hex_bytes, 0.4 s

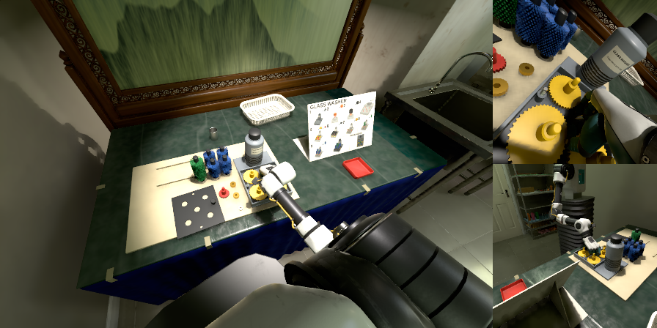R 90 719 497, 0 100 0, -32 0 95, 13, tips 18 26 106, 17 67 107, 6 43 74, -10 40 66, -21 39 59. Base. Head -32 49. Camera 745, 0 76 65, 100 0 0

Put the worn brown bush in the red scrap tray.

800800800800800800ED97FF8417FF8057CC80080080C7FE800800800800800800800800800800800
